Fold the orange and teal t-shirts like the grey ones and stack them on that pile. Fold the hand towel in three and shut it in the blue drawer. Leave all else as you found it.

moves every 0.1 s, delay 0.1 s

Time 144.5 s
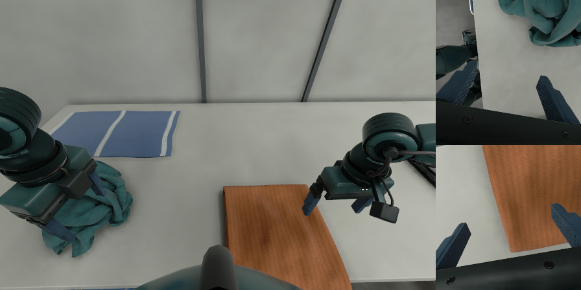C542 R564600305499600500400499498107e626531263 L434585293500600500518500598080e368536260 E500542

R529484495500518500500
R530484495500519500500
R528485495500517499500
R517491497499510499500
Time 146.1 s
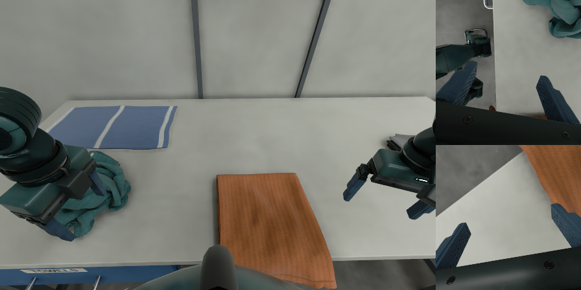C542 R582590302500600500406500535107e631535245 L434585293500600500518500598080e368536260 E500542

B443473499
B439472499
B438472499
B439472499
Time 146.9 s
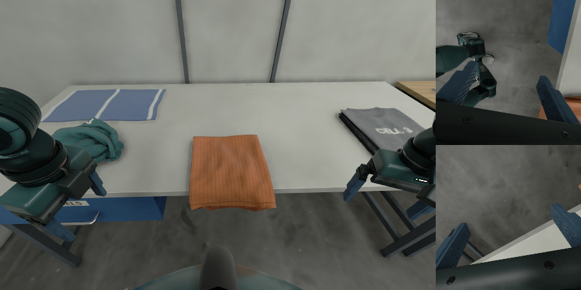C542 R582590302500600500406500535107e631535245 L434585293500600500518500598080e368536260 E500542

B465483500
B473487500
B482492499
B492497500
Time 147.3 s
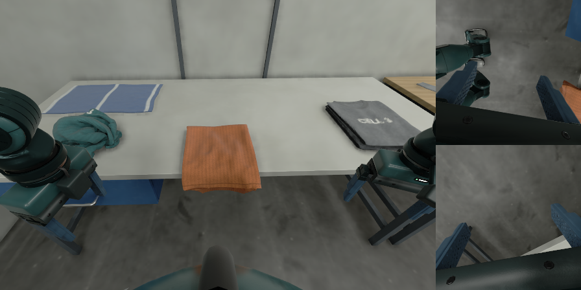C542 R582590302500600500406500535107e631535245 L434585293500600500518500598080e368536260 E500542

hold
hold
hold
hold
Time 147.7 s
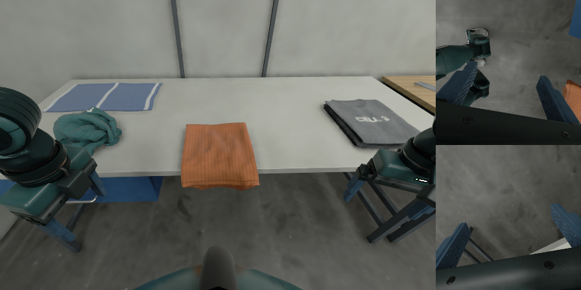C542 R582590302500600500406500535107e631535245 L434585293500600500518500598080e368536260 E500542

hold
hold
hold
R498501501500501501500
R495503503501502502500
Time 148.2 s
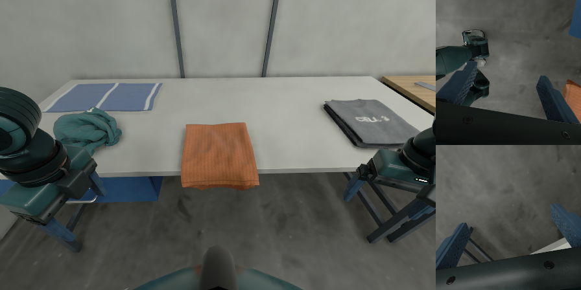C542 R582590302500600500406500535107e631535245 L434585293500600500518500598080e368536260 E500542

R491505505501504504500
R487507507501506505500
R483508510502508507500
R479510512502510509500
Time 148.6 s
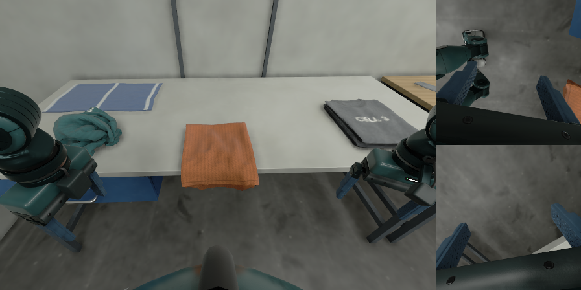C542 R578592304495600501408495540107e631535247 L434585293500600500518500598080e368536260 E500542

R475512513502512512500
R471513515501513514500
R467513516501515515500
R463513517500518517500e497508515
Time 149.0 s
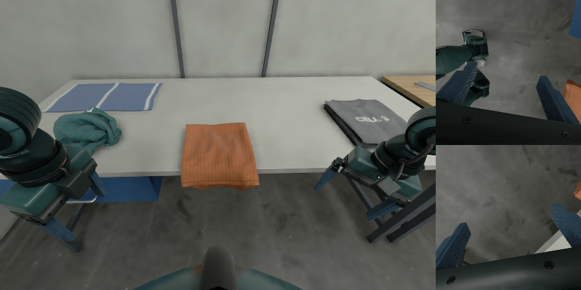C542 R568597309479598506419480554107e630535252 L434585293500600500518500598080e368536260 E500542

R459513517499520519500
R458513518497521521500
R456512518495523524500
R455511518493525525500
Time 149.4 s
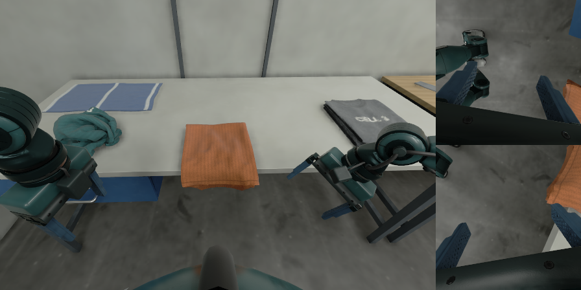C542 R551603317457589513445462575107e628538259 L434585293500600500518500598080e368536260 E500542

R455509518491526527500e492520516
R456508518489526528500
R459507517487527530500
R462505517486528531500
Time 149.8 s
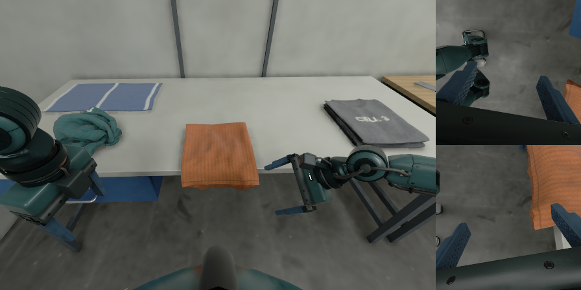C542 R532608325432570523492462592107e624545267 L434585293500600500518500598080e368536260 E500542

R467504516484528532500
R472504515483527533500
R478505515482528534500e488535503
R485507513481527535500e487535501
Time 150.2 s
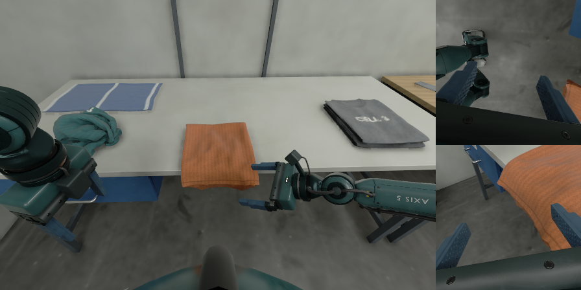C542 R517610331419542541542493590107e619556272 L434585293500600500518500598080e368536260 E500542

R491508512481526535500e486533500
R496509509482526534500e486532497
R502511507483525533500e485532495
R508514504484524532500e486531492
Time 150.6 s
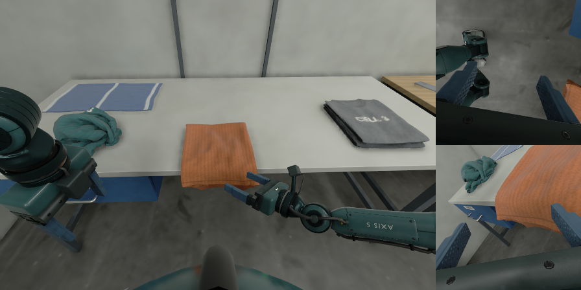C542 R512613336426516565564544563107e613571272 L434585293500600500518500598080e368536260 E500542

R512515501486524531500e486529491
R515516497488523530500e486528489
R517517494489521528500e486526488
R518518491491520525500e487523487
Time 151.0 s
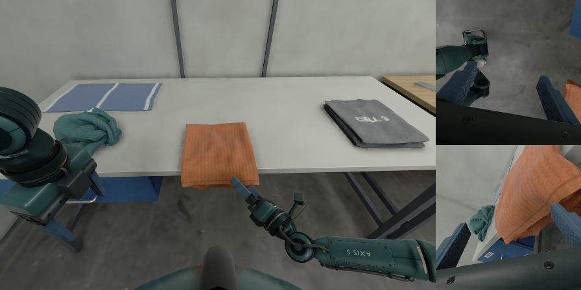C542 R517620337448502586550582529107e607583268 L434585293500600500518500598080e368536260 E500542

R518517488493519523500e487521487
R518517487494518521500e488519487
R517515487495516518500e490516487
R515513487496514515500e491513488
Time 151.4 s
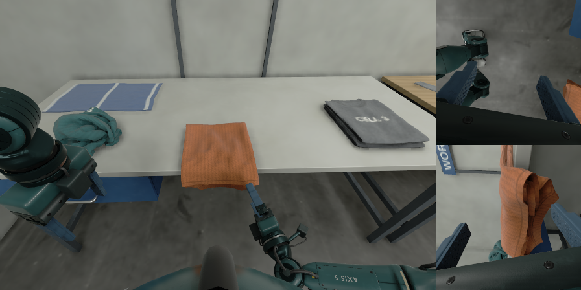C542 R524627332474498597523597508107e602592262 L434585293500600500518500598080e368536260 E500542

R513512487497512512500e492511490
R511509489498510509500
R508507492499507507500
R505504494500504505500
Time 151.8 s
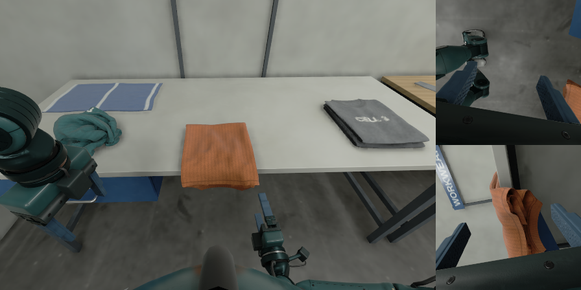C542 R530632326492500600505600501107e599597258 L434585293500600500518500598080e368536260 E500542

R502502497500502502500
hold
hold
R499500501 L505510511505500500500
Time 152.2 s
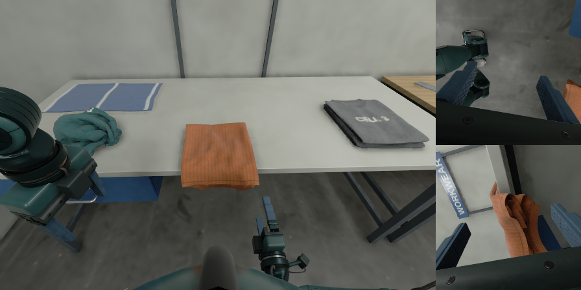C542 R532633325496500600500600500107e598598256 L434585293500600500518500598080e368536260 E500542

R498500503 L511520523510499499503
R498500504 L513524528511499498500
R498500503 L513523528512499499500
R498500503 L513523527512499499500
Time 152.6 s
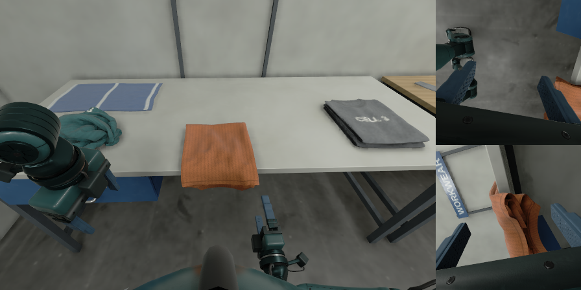C542 R531633326496500600500600500107e598598257 L438592301501599511517489598083e369539264 E500542

R498500504 L513523528513499498505
R498500504 L515524530515499498500
R498500504 L517526532517498498500
R497500505 L519527534518498498500
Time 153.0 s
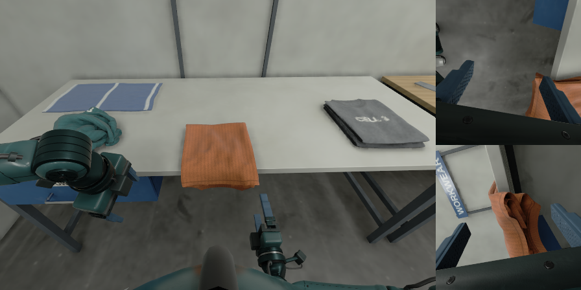C542 R530633327496500600500600500107e597599258 L443602313502596529514471595088e373544270 E500542

R497500505 L518526534518499498504e515520517
R497500505 L518523530518499498500e515518516
R497500505 L518520526519498498503
R497500505 L518519524519498498500
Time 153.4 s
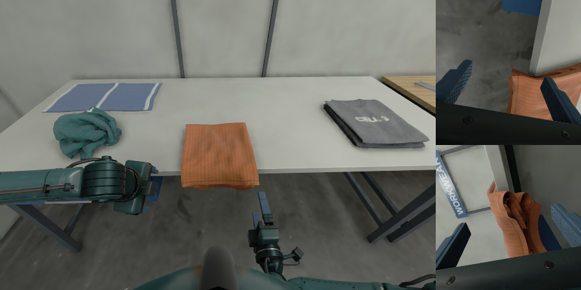C542 R529633329496500600500600500107e596599259 L450614327502585553511448584092e379552278 E500542

R497500504 L518518523518498498503
R497500504 L517516519518498498500
R497500505 L516514515518499498500
R497500505 L516513512518499498500
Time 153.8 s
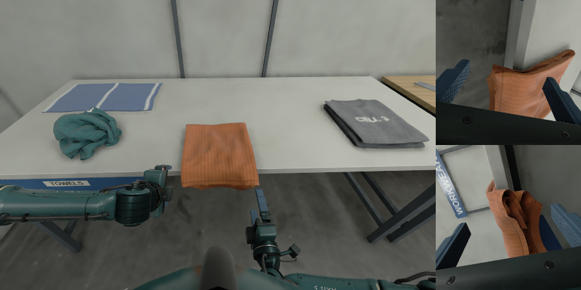C542 R528633331496500600500600500107e594600260 L457622337501568573507427568098e386563283 E500542

R497500504 L516512511518498498504
R497500504 L516510507518498498500
R497500505 L516509502518498498503
R497500505 L515509499518498498500e522523501
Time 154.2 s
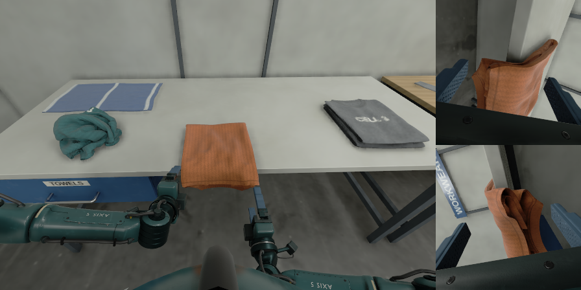C542 R526633333496500600500600500107e593600261 L464627341501547588505412547102e395575283 E500542

R498500505 L515508498518499498500
R498500505 L515507494517499498500
R497500505 L514507489517498498505
R496500505 L514507486518498498500
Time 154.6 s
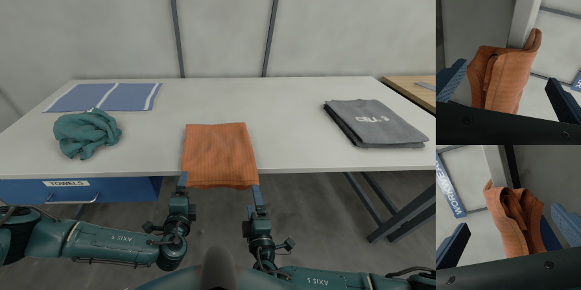C542 R525633336496500600500600500107e592600262 L470631340499522598502403522105e404585283 E500542

R497500504 L513506486516498499500
R499500502 L508503491510499499500
L503501497
hold
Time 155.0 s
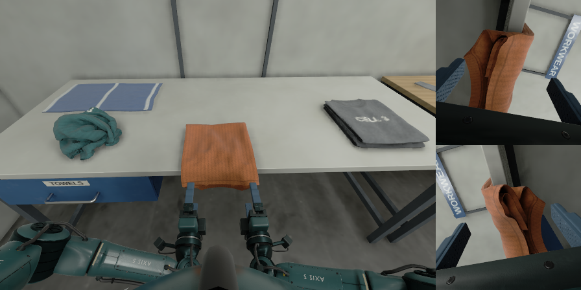C542 R524633337496500600500600500107e590601262 L475633335497500600500400500110e414594280 E500542

hold
R501505515e496498509 L497504515
R502508529e492497515 L493508529
R501506534e490497516 L494506534
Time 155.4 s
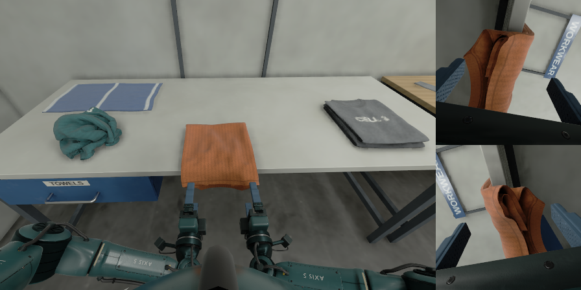C542 R524634340496500600500600500107e590600264 L475634338497500600500400500110e414594281 E500542

R500502530 L498502531
R499500529 L500500529
R499500530 L500500529e507493510
R499500530 L499500530500500501500
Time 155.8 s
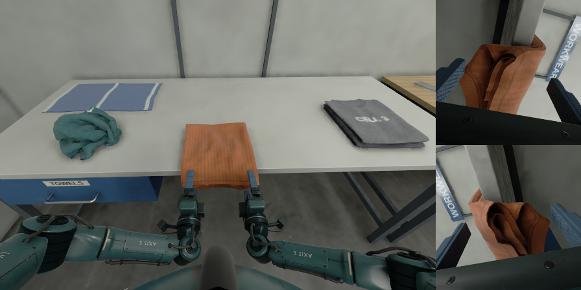C542 R524636353497500600500600500107e585599270 L473636351496500600500400500110e416592284 E500542

R499499526 L499499527
R499495512 L500494513
R500491498499500500494 L500490498499500500492
R501491491 L500491490
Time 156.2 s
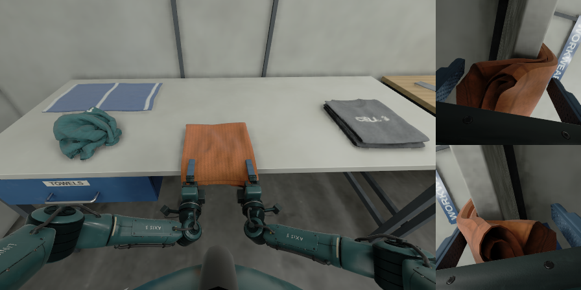C542 R524634363496500600500600500107e583598274 L473634361496500600500400500110e418589287 E500542

R501494490500500500489 L500494489500500500491
R501496490 L499496490
R501496490500500500492 L500496491500500500491
R500495491 L501496491
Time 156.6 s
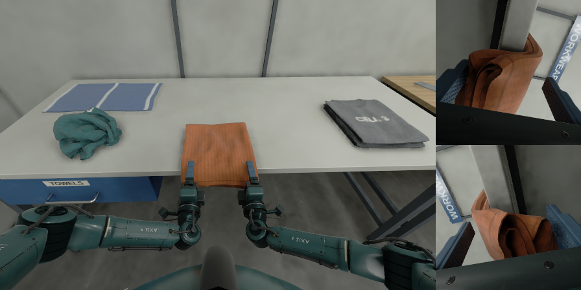C542 R524632359497500600500600500096e585598272 L472632357496500600500400500097e416589286 E500542

R500495492500500500492 L500495492501500500492
R500495493 L499495492
R500495493501500500488 L500495492500500500488
R500495494e504497501 L500495494e497496502
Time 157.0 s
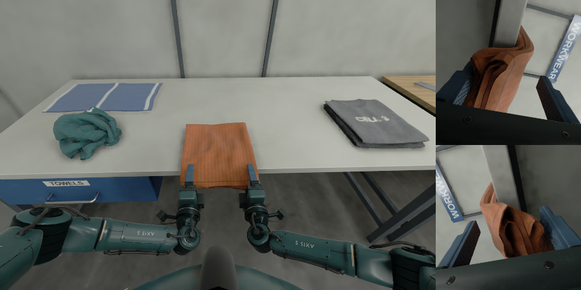C542 R524630356496501600500600499080e587598271 L473629354497500600500400500080e414589285 E500542

R500494495500500500485 L500495496500500500485
R501494497 L500494497
R500494496500500500487 L500494496500500500487
R500495497 L500494497
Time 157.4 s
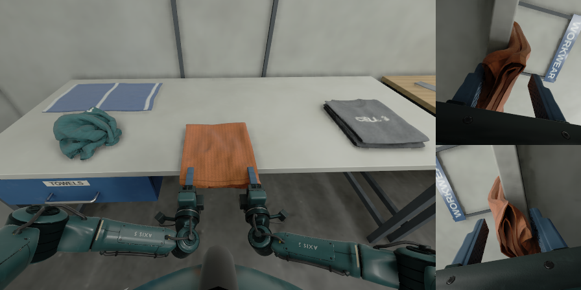C542 R524627353497500600500600500056e589597271 L473627351497500600500400500056e413588286 E500542

R500496499500500500488 L500496499500500500488
R500496500 L500496500
R500496500 L500496500
hold
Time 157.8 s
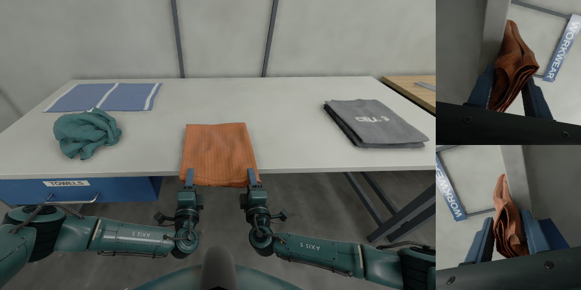C542 R525625353497500600500600500035e590596271 L473625351497500600500400500035e412587286 E500542

R500499500
hold
hold
R500501500500500500491 L500500497500500500503
R500502500500500500482 L500499494500500500505
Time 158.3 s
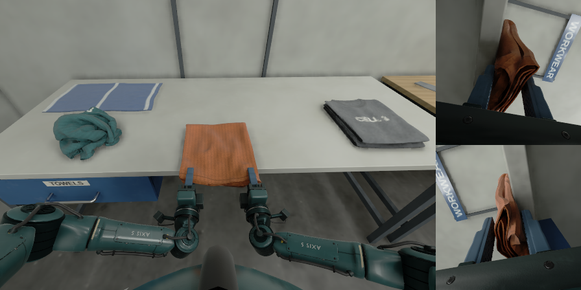C542 R525625353497500600500600500034e590596271 L473625351497500600500400500037e411587286 E500542

R500503500 L500499493
R500503500500500500490 L500499494
R500502501500500500491 L500499494
R499502501500500500494 L500499494500500499504
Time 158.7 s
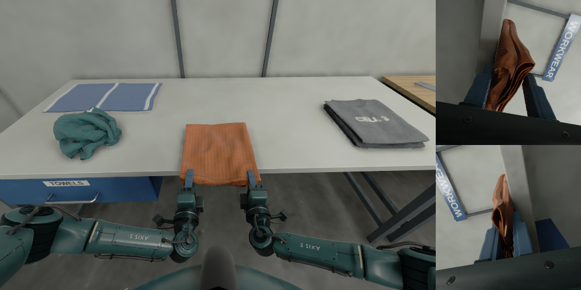C542 R525626353497500600500600500009e590596270 L473624348497500600500400500040e411587285 E500542

R500502501500500500495 L500499494
R500503500 L500499494500500500508
R500502500 L500500490
L500501485500500500508
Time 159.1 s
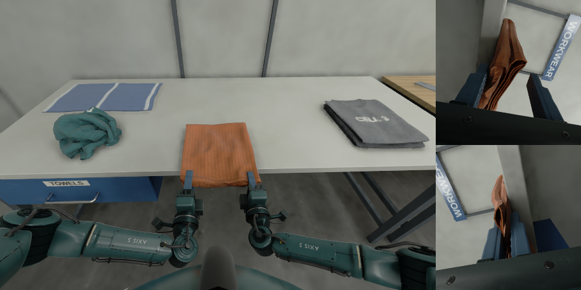C542 R525627353497500600500600500007e589597271 L473624345497500600500400500052e410588284 E500542

L500502482
L501503484501500500512e502504497
L501507490504500500500e506505498
L501511496507500500516e510509497
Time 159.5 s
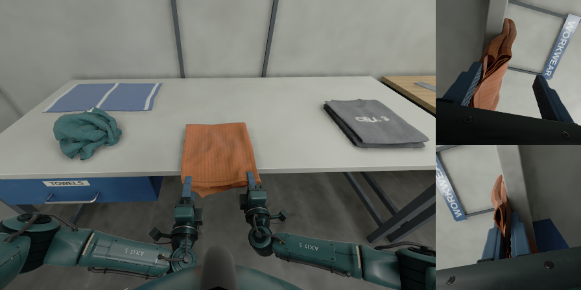C542 R524627353497500600500600500007e589597271 L473625338497499600500400499073e409589282 E500542

L500514498509500500500e512511496
L501514498509500500516
L501513498509500500500
L501514498508500500516
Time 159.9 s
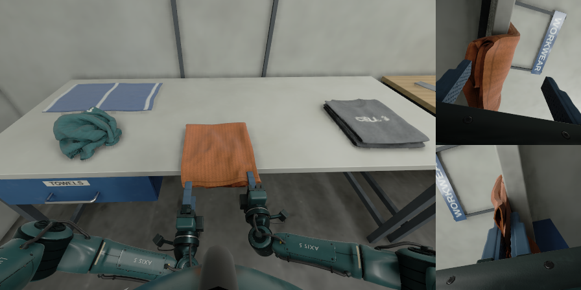C542 R524627353497500600500600500007e589597271 L473630337497486599500401486097e414593281 E500542

L500514499508500500500
L500513499508500500500
L500508499505500500500
hold
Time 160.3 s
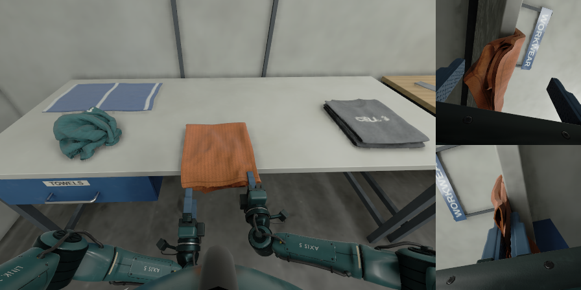C542 R524627353497500600500600500007e589597271 L473636337497474597501403474110e421598278 E500542

L500500500
hold
hold
hold
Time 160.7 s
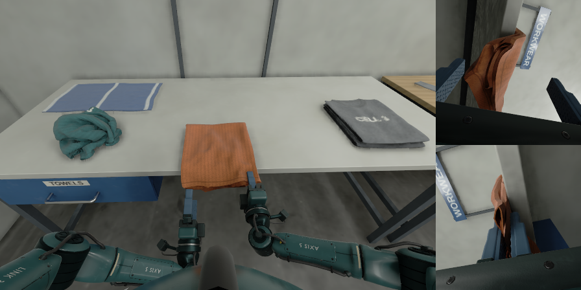C542 R524627353497500600500600500007e589597271 L473636337497474597501403474110e422599278 E500542

hold
hold
hold
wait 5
L501510503505500500500
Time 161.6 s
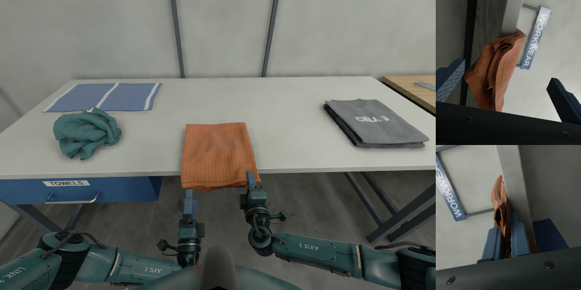C542 R524627353497500600500600500007e589597271 L473636337497474597501403474110e422599278 E500542

L501517507509500500500
L502510512507500500500
L500498518
L499493521
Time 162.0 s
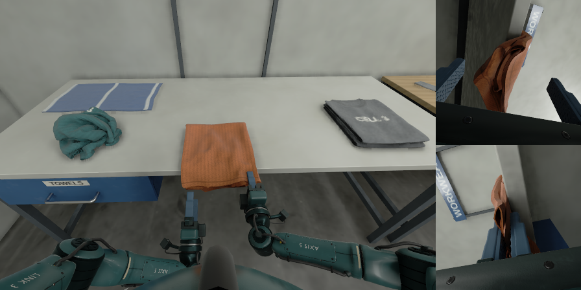C542 R524627353497500600500600500007e589597271 L473640340497466594501406466110e429602276 E500542

L499492520
L500492520
L500492521
L500493521
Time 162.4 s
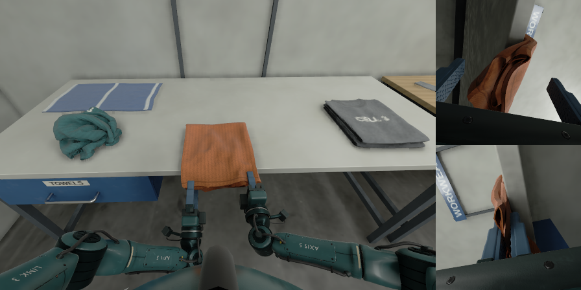C542 R524627353497500600500600500007e589597271 L473637348496465594501406465110e430600279 E500542

L500492519500500501495e502492510
L500492511e499492508
L500492503500500500495
L499492499
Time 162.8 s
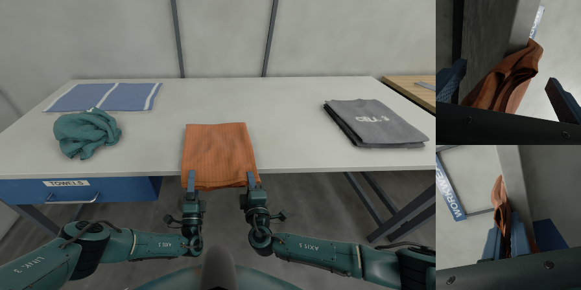C542 R524627353497500600500600500007e589597271 L473634356497465594501406465105e431597283 E500542

L500491499499500500494
L500492496
L499494493498500500494
L500496491
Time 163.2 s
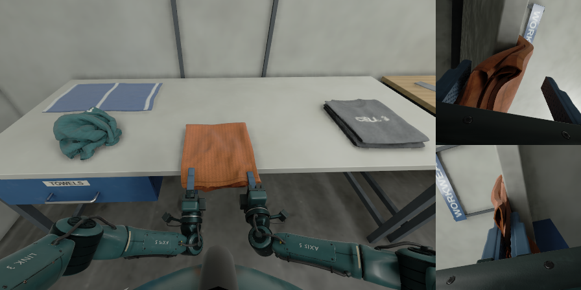C542 R524627353497500600500600500007e589597271 L473630355497466594501406467094e427595284 E500542

L499496492498500500494
L500496493497500500500
L500496495496500500494
L500496496495500500500
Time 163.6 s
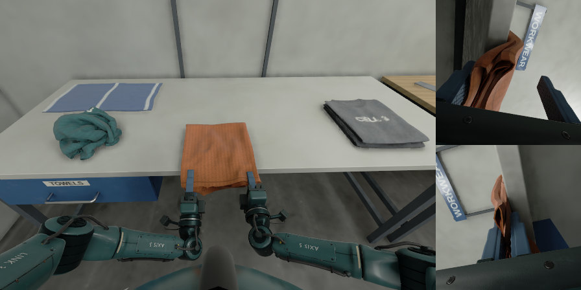C542 R524627353497500600500600500007e589597271 L473628352497470595501405470082e423594284 E500542

L500496496495500500490
L500496497495500500500
L500496498494500500489
L499496499493500500500
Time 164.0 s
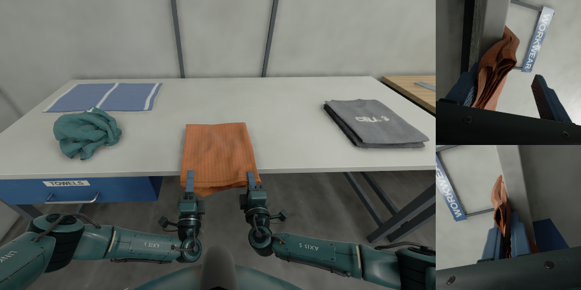C542 R524627353497500600500600500007e589597271 L473627350497478597501403478066e419592284 E500542

L500496499493500500488
L499497501492500500500
L500497502492500500487
L499498502491500500500
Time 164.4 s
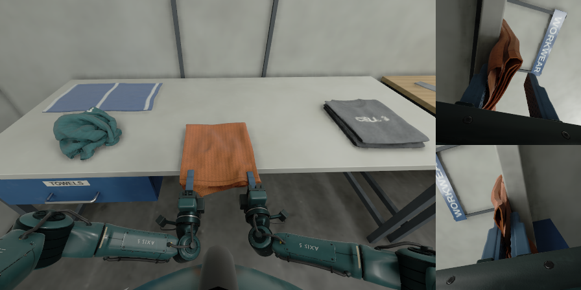C542 R524627353497500600500600500007e589597271 L473625350497489599501401489045e414590285 E500542

L500498501491500499500e494492504
L500498501
hold
hold
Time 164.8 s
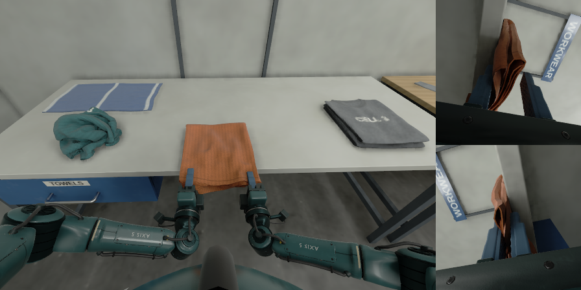C542 R525627353497500600500600500007e589597271 L473624350497500600500400500034e411587286 E500542

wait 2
L500501500500500500491
L500503500500500500482
L500503501
L500503501500500500484
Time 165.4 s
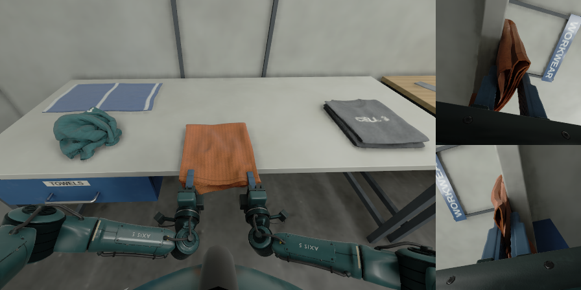C542 R524627353497500600500600500007e589597271 L473625350497500600500400500021e412587286 E500542

L500502501
L500502500499500500495
L500503501500500500495
L500503501
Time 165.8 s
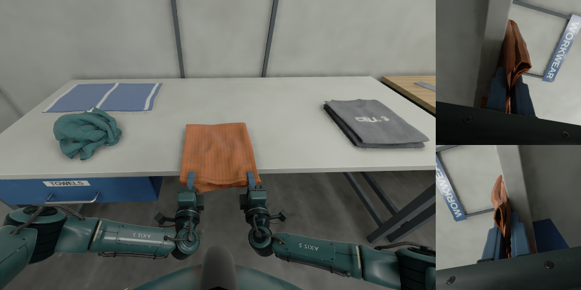C542 R524627353497500600500600500007e589597271 L473626350497500600500400500007e412588286 E500542

hold
hold
hold
R500500500500500500510
R500498499500500500509
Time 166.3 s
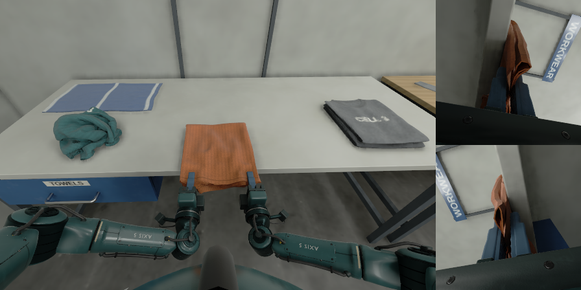C542 R524627353497500600500600500007e589597271 L473627351497500600500400500007e413588285 E500542

R500496498500500500522
R500495498
R500496497500500500525
R501498491
